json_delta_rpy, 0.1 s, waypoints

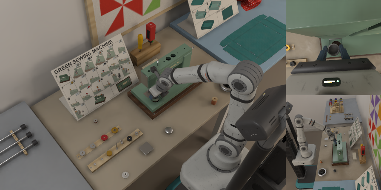R 493 63 887, 36 -1 -93, -3 -100 0, 41. Base. Camera -146 721 2079, 45 -41 -79, -67 -75 0

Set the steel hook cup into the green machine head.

{"arm": {"position": {"x": 6.7, "y": -8.6, "z": -4.4}, "rotation": {"roll": 0.0, "pitch": -0.1, "yaw": 0.5}, "grip": 0.28}, "base": {"forward": -0.1, "left": 0.0, "turn_left": 0.0}}
